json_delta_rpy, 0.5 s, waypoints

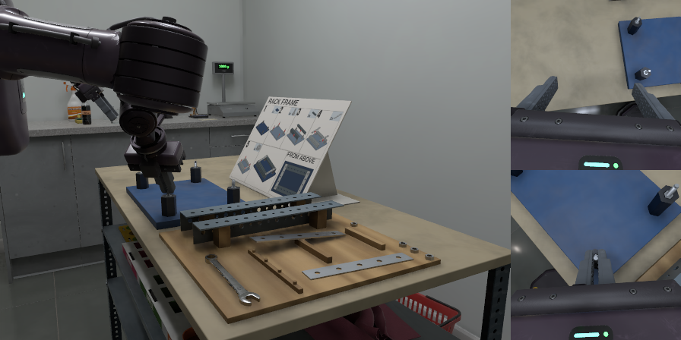R 398 -9 84, 35 45 -82, 79 -61 0, 6. L 358 433 217, 56 -11 -82, -20 -98 0, 110. Base. Camera 162 -903 309, 45 87 -20, 89 -46 -1

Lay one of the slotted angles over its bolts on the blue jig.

{"right": {"position": {"x": 0.1, "y": -0.7, "z": -0.3}, "rotation": {"roll": -0.1, "pitch": 0.0, "yaw": 0.0}, "grip": 0.20}, "left": {"position": {"x": 0.1, "y": -0.2, "z": 0.0}, "rotation": {"roll": 0.1, "pitch": 0.0, "yaw": 0.0}}, "base": {"forward": 0.0, "left": -0.2, "turn_left": 0.0}}
